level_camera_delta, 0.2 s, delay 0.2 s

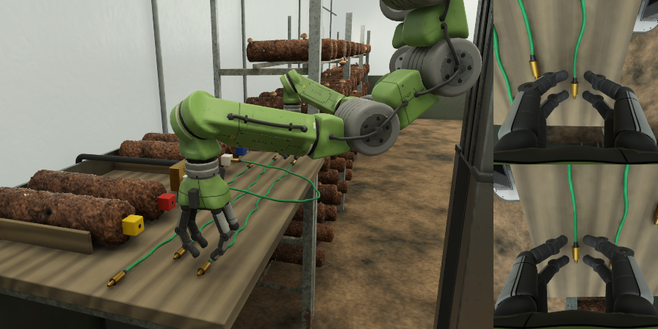R 153 358 1347, -1 100 -4, -94 1 33, 22, tips 19 -19 146, 18 19 146, -18 19 147, -18 -19 147. L -83 358 674, 2 100 4, 94 0 -33, 23, tips 19 19 146, 18 -19 147, -18 -19 147, -18 19 147. Base. Camera 400, -1 28 96, 100 3 0

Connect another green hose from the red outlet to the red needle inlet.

R498530501500501501499t500500500i500500500m500500500r500500500 L500530501500500500501t500500500i500499500m500500500r500500500 B500500500
